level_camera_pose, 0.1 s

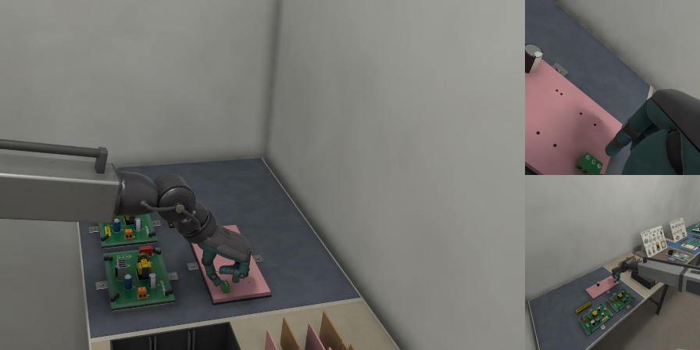R -15 711 957, 0 100 0, 95 0 31, 7, tips 15 29 122, 15 66 123, 6 36 87, -8 31 78, -19 33 71. Base. Camera 758, 3 45 89, 100 -8 0
R496678489500600500595500531007t500500500i500500500m500500500r500500500l500500500 B500500500

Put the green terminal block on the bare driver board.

Rt500499500i500501500r500500499l501500500
